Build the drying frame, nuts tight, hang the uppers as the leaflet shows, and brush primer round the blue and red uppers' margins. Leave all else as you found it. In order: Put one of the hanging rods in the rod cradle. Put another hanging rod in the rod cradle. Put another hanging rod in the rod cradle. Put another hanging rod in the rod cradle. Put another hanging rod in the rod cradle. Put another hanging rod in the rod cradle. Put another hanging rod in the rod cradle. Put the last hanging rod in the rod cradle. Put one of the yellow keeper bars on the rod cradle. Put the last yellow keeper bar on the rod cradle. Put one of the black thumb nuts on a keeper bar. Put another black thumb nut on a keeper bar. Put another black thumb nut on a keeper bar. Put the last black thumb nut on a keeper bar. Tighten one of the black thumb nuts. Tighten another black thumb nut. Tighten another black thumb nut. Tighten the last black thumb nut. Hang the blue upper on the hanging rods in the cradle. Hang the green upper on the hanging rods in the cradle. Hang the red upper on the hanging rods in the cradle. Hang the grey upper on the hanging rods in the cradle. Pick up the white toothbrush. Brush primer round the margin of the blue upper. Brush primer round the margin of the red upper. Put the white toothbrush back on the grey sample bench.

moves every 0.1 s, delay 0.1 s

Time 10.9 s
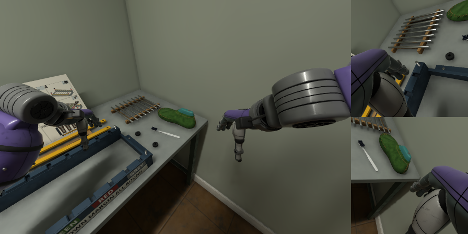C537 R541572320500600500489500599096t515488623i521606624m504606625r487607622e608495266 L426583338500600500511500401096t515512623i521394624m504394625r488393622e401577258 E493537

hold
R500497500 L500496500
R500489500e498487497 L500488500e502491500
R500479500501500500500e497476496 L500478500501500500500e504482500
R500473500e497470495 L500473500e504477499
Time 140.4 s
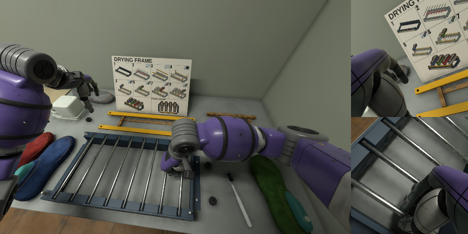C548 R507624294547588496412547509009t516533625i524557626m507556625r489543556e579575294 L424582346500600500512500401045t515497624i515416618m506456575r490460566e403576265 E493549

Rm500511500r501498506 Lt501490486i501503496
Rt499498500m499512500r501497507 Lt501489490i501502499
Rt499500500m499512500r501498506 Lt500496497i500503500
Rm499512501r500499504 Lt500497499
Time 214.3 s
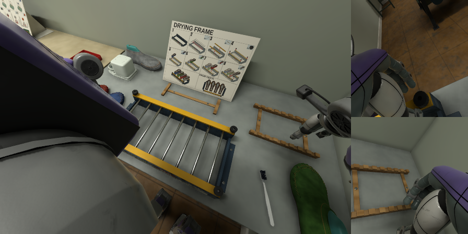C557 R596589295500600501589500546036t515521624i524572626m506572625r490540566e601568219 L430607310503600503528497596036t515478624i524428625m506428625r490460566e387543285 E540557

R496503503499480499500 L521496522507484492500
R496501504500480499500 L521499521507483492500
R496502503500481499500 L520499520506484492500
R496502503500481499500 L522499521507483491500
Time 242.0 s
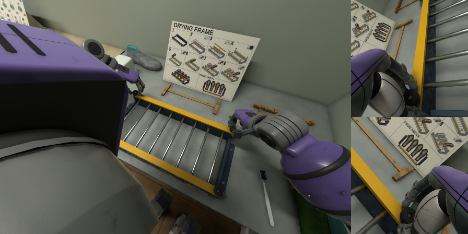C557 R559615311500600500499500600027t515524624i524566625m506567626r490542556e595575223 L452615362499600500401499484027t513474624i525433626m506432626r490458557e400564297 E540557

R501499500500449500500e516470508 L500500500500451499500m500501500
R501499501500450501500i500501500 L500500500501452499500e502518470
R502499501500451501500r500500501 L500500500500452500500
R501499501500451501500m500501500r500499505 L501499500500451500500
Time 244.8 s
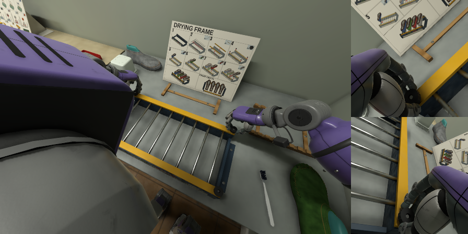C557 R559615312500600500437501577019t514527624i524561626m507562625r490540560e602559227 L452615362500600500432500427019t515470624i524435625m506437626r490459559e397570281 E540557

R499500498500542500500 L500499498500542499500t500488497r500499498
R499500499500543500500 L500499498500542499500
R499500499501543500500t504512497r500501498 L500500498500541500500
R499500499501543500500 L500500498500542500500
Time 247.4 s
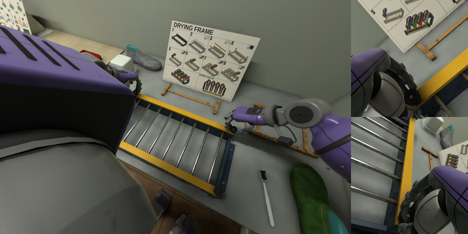C557 R559615311501600500419501559025t515526624i525566626m506567625r490542556e603556229 L452615362500600500451500413025t514473624i524433625m506433625r490458557e395567282 E540557

R499500501500448500500i499502499r500499505 L499500501500449500500
R499500500500447500500r500499505 L499500501500449501500
R499499500500447500500r500500504 L499500501500449501500i499501500
R499499500500461500500t500501500 L500500500501462500500
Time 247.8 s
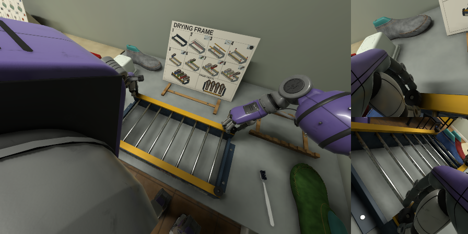C557 R559615311499600501401499487027t515525624i524568625m506567625r490541561e594556245 L452615362500600500524499403025t514473624i524434625m506433625r490458557e407582282 E540557

R499500500499481499500 L500500500501482500500
L500500500500496501500i500499500
R500500499 L500500500
Rt501501500r500499503 Lt501498500r500501502
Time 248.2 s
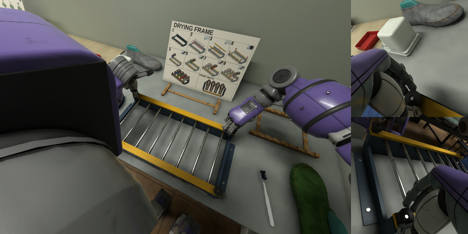C557 R559615311500600500408500461028t515525624i524568625m506567625r490541563e587555254 L452615362500600501548501412025t514474625i523434625m506433625r490458557e415588286 E540557

Rt501501500i500496500m500496500 Lt501494500i501503501m500505500r500502510
R500500500500501500500 L499500500499501500500t501499500r500502509
R500500500500502500500i500496500m500496500 L499500500499502500500i500504500m500505500
R500500500500502500500i500495500m500496500 L500501500500502500500i500501500m500505500
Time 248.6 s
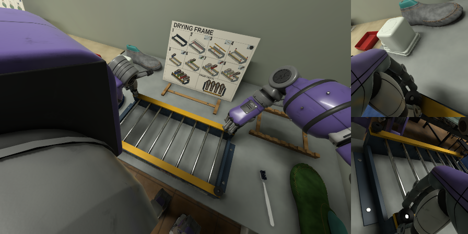C557 R559615311500600500407500462024t515525624i524565625m506564625r490540566e587555254 L452615362500600500547500412022t515473625i524435626m506437625r490460565e414587286 E540557

R500500500500508500500m500496500e507498493 L500501500500508500500m500505500
R500500500500519500500i500495500m500496500 L501500500500518500500t500495499i500503499m500501499
R501500500500530500500t500502500i500499500m501500500 L501500499500529500500t501490498i499505498m500502498r500500499
R501501500500537500500t501507499i499497499m500498499r500500499 L501500499500537500500t500488497i499506498m500503498r500500497
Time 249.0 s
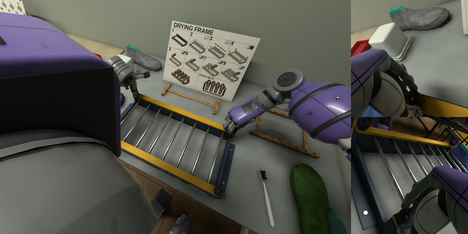C557 R559615311500600500402500481022t515525625i524562626m506561626r490540566e591555250 L452615362500600500530500405021t515473625i524436626m506439626r490460566e411585285 E540557

R501500500500541500500t501513497i499496498m500496498r500500497e523503464 L501500499500541500500
R500500500501542500500t502514497i499494498m499493497 L501500499500541499500i499507498m500505498r500500497
R500500499501543500500i499494498r500500497 L501500499500541499500t500489497i499508498m500506497r500500497
R500500499500543501500t502514497i499492498m500492497r500500497 L500500499500541499500t501488497m500507497
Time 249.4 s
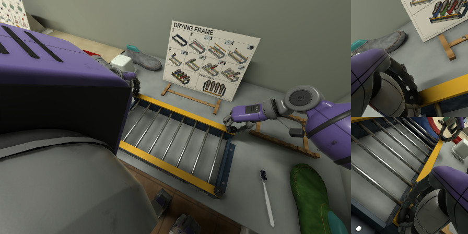C557 R559615312501600500409501540020t514527624i524562625m506562625r490540563e599557236 L452615362500600500470500404019t515471624i524436625m506438625r490460562e400575280 E540557

R500500499500542501500t503513497 L500500499500541499500r500500497
R500500499500542500500r500500497 L500500498500541500500r500499497e492476517
R500501498500541500500 L500500498500541500500
R499501498500543500500r500501497 L500500498499542500500
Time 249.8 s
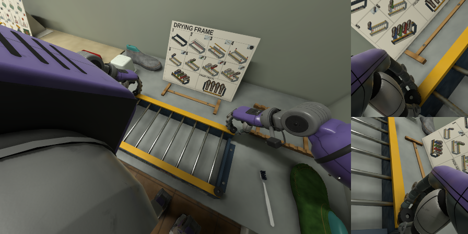C557 R559615311500600499449501586019t514527624i524561626m507562625r490540560e604556226 L452615362500600501421500438019t515471624i524436626m506437625r490459559e394562285 E540557

R499500498500543500500 L499500498499542500500r500499498
R499500499500542500500 L499500498499541500500
R499500499500543499500r500501498 L499499498499542500500
R499500499500543499500e481520517 L499500498499542500500r500499499
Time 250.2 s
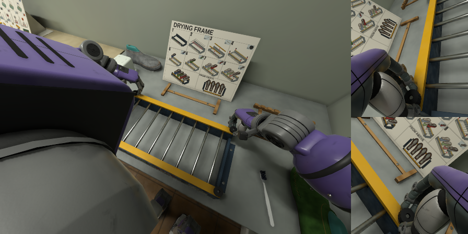C557 R559615311499600500509500600019t514528624i524562626m507562626r490541557e601563224 L452615362500600500400500495019t515471624i524436626m506438625r490458557e396557297 E540557

R498500499500541499500 L499500498500540500500
R498500499500536499500t504513497r500502499 L499500498500536501500
R498500499500531500500 L498499499499531501500
R498500499499519500500e488507514 L497499499499519501500
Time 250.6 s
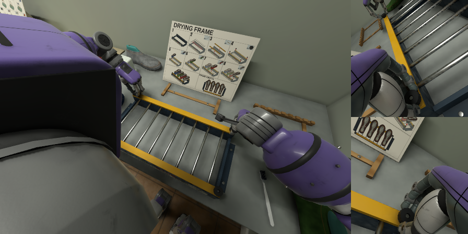C557 R559615312500600501561500579019t514528624i524562626m507562626r490543556e593572232 L453615362501600501413500549019t514471624i524437625m506438625r490457556e403550311 E540557

hold
R498500499499501499500
hold
Rt502509498i499494498m499494497 Lt501492498i499505499m500505498
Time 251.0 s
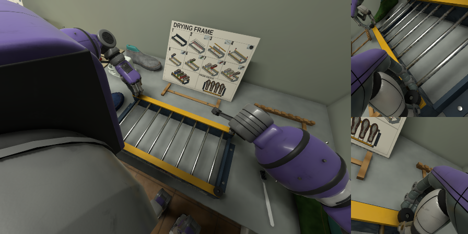C557 R559615311500600500570500571019t515528624i524562626m507562626r490544555e590573235 L452615362501600500418500558019t514471624i524436626m506437625r490457556e405549315 E540557

Rt501503499i500498499m500498499 Lt500498500i500502500m500502500
R498500499499495500500t500499500i500501500m500501500 L498500499500496501500t500501500i500499500m500499500
R498500499499482500500t500499500i500501500m500501500 L499500499500483501500t500502500i500499500m500499500e491510485
R498500499500470500500t500498500i500502500m500502500 L499500499499471500500i500498499m500498499
R499500500500462500500t500497500i500502500m500502500 L498501499499463500500t501502500i500498500
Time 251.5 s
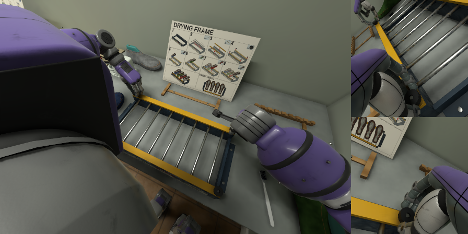C557 R559615311500600500562500578022t515527624i525564626m506564626r490544555e592572233 L453615362500600501413500550022t514473625i524435626m506436626r490457556e404550313 E540557

R499500500500456500500i500503500m501502500e523478480 L499500500500457501500i500498500m500499500
R499500500500451500500t500499500 L499500500500451500500t500501500
R500500499500449500500 L499500500500450500500
R501500499500450501500m500500499e515467501 L499500500500451500500m500500499e487505465
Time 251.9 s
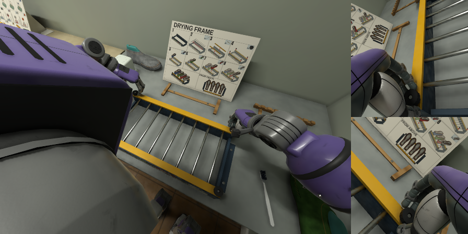C557 R559615311501600499503501600027t515524624i525566626m507567626r490544555e601563225 L452615362500600500401500489026t515474624i524433626m506433626r490457556e397558297 E540557

R502500501500454501500 L500499500500455500500m500501499
R502499502500458501500 L501500500500458499500
R501499501500458500500 L501500500500458500500
R500499500500455500500t500501500i499501500m500501500r500499503 L500501500500457500500m500499500r500501502
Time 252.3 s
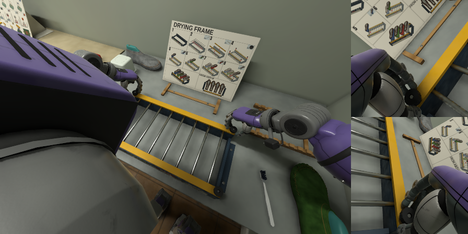C557 R559615311500600500440501580028t515524624i525567626m507567625r490544555e605552227 L452615362500600500429500430026t514474624i524432626m506433625r490457556e393560285 E540557

R499499500500454501500r500499505 L500500501501455500500r500501504
R499500500500451501500t500502500r500499505 L500500501500452500500
R499501500500447500500m499500500r500499505 L500500501500448500500r500501503e529537509
R499500501500447499500r500499505 L499500501500449501500t501500500r500501504
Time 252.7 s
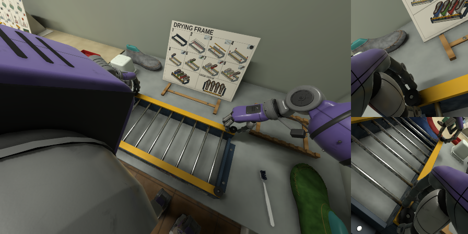C557 R559614311500600500403500523028t515525624i524568626m507568625r490542560e599554239 L452615362501600499488500401027t514474624i524432626m506432625r490458559e398572282 E540557

R499499501500453500500i500499500r500498504 L500500500500454501500i499500500r500501505
R500500500499473500500r500499503 L500500500500473501500
hold
R500500499500498498500 Lr500500501
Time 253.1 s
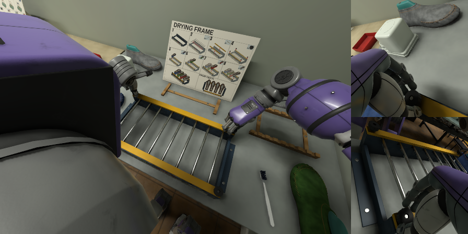C557 R559615311499600500407499463027t515525625i524567626m506568625r490541565e588553253 L452615362501600500547500412027t515474624i524432626m506432625r490460564e410583288 E540557

Lr500500501
Rt500502499
Ri500494499m500496500r500500501 Lt500496500i500506500m500504500r500500501
R500500500500501500500t500501500i500493500m500495500 L500500500500501500500t500495500i500507500m500505500
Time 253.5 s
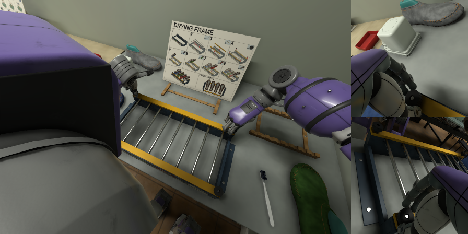C557 R559615311500600500408500461027t515525625i524567626m506568625r490541565e588553254 L452615362500600500548500412027t515474624i523432626m506432625r490460565e410583289 E540557

R500500500500502500500t500500501 L500500500500502500500t500495500i500507499
R500500500500502500500i499500500m500495500e502497499 Lt500500499i500502499m500505500
R500500500500505500500m500495500 L500500500500504500500t500500499m500505500
R500500500500513500500t500501499m500495500 L500500500500513500500t500498499i500503499m501500500
